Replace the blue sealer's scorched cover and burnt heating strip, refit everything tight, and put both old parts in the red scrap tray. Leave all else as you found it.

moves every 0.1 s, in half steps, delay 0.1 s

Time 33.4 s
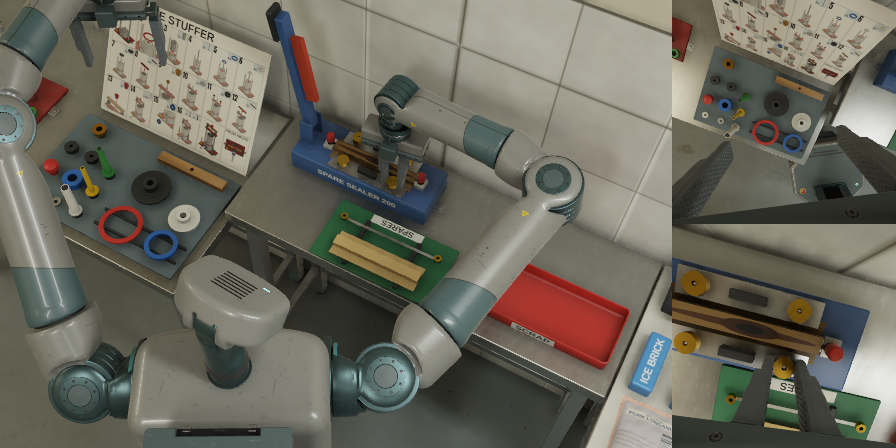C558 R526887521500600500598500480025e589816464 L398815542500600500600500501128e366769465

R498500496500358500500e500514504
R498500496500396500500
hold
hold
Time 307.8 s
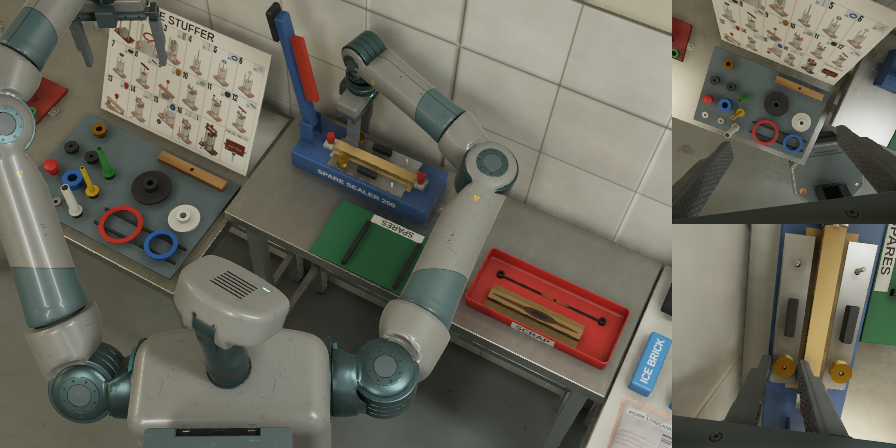C558 R508887551496600502466501406033e565832485 L398815542500600500600500501128e366769465

R501498497505354496500
R501498497505354496500
R499498498505354496500
R499498498506354498500
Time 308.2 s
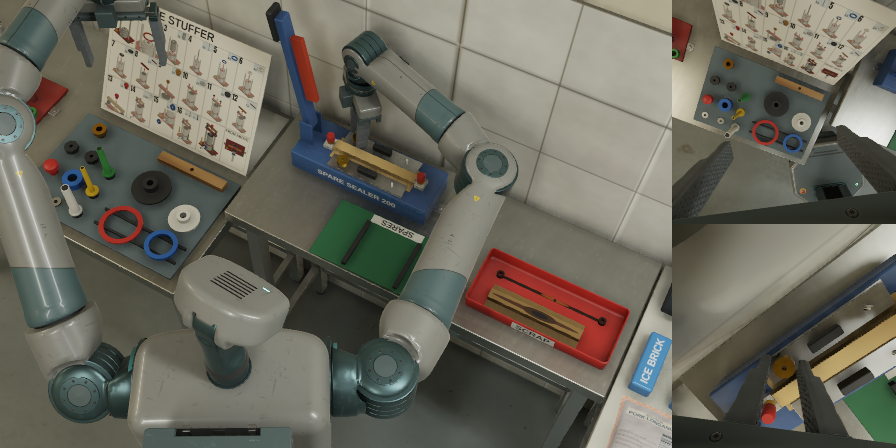C558 R508887551496600502545503411033e565832485 L398815542500600500600500501128e366769465

R499498498506354498500
R501498497507354497500
R501498497507354497500
R499498498507354497500
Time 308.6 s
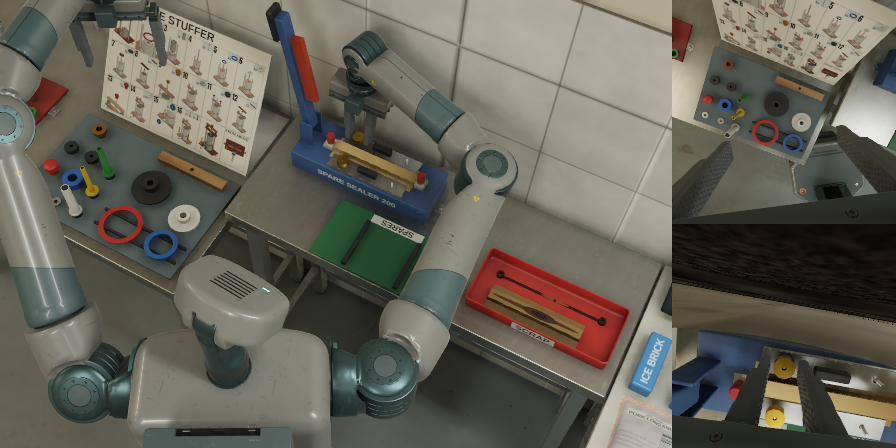C558 R508887551496600502596505472033e565833485 L398815542500600500600500501128e366769465

R498496496505352496500
R498498496505360496500
R499498498503398497500
R499498498
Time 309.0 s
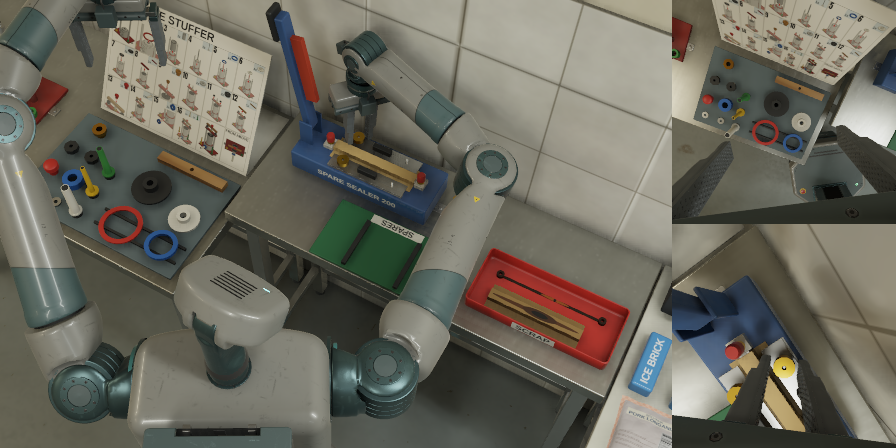C558 R508887551496600502589503546033e565833485 L398815542500600500600500501128e366769465

R499498498502478499500
hold
hold
hold
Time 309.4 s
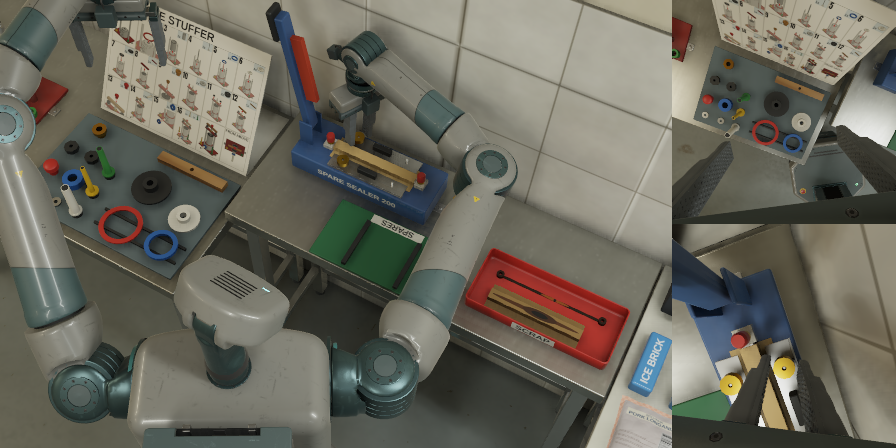C558 R508887551496600502584502555033e565833485 L398815541500600500600500501128e366769465

R501498497498546501483
R501498497496592502500
R501498497494628502500e494496502
R499498498495642504500
R499498498495644504500
